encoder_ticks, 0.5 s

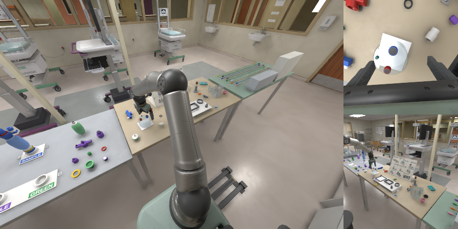R joints 21 40 27 90 -30 54 79, 620 -49 109, 5 -11 -99, -88 -48 1, 110. Torso joints 490. Base. Camera 2 107 705, 61 -38 -69, -52 -85 0
2286,2506,2355,3071,1712,2661,2951,110,490,0,0,2048

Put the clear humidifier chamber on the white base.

2286,2574,2366,2978,1782,2707,2974,110,490,0,0,2048
